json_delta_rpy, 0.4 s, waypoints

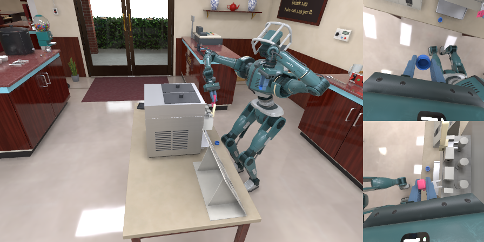R 468 11 301, 0 60 -80, 100 0 0, 13. L 341 298 496, 5 -2 -100, -26 -97 1, 34. Base. Camera 1251 1161 944, -36 -78 -52, -92 40 3

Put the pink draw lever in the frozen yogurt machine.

{"right": {"position": {"x": 7.3, "y": -3.2, "z": 0.0}, "rotation": {"roll": 0.3, "pitch": -0.2, "yaw": -0.2}, "grip": 0.00}, "left": {"position": {"x": 0.2, "y": 0.1, "z": 0.6}, "grip": 0.00}, "base": {"forward": 0.1, "left": -0.1, "turn_left": 0.0}}
